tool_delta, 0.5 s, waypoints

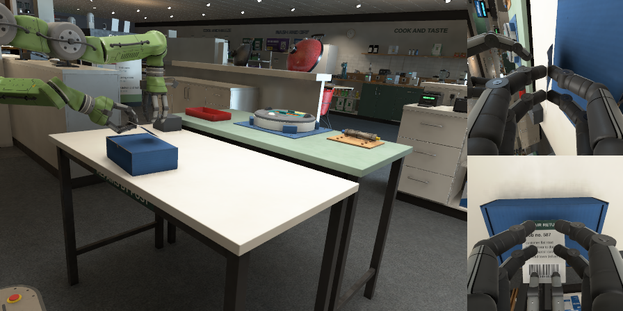R -271 225 1179, 0 100 0, 63 0 -78, 22, tips 19 -19 146, 18 20 147, -18 19 146, -18 -19 146. L -337 236 1128, 70 41 58, -32 91 -26, 0, tips 19 9 145, 18 -5 144, -18 -4 145, -18 9 145. Base. Camera 389, 2 28 96, 100 -7 0

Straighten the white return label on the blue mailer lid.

R501499540500512501499t500500500i500500500m500500500r500500500 L502525511497498499500t500498499i500503499m500504498r500496498 B500500500
